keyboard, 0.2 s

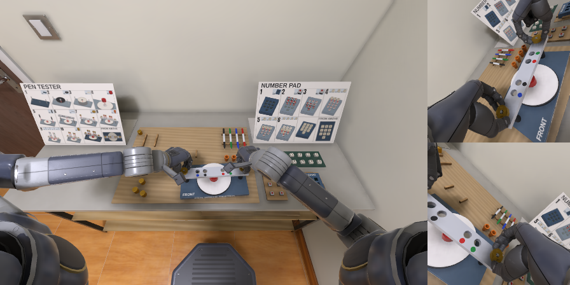R 112 555 315, 0 100 0, -15 0 99, 22, tips 12 28 124, 24 63 125, 7 66 125, -10 41 58, -21 40 53. L -116 555 303, 0 100 0, -52 0 -86, 20, tips 20 -28 125, 24 -64 126, 6 -62 125, -10 -41 58, -21 -40 53. Base. Head 0 52. Camera 674, 0 79 62, 100 0 0

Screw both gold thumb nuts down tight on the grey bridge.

R> a2 w1 e6 x16 thumb 1 4 -2 index 0 -2 0 middle 0 -3 -2 little 0 1 -1 L> a1 f1 e6 x15 thumb -1 0 -1 middle 0 -1 0 little 0 0 -1
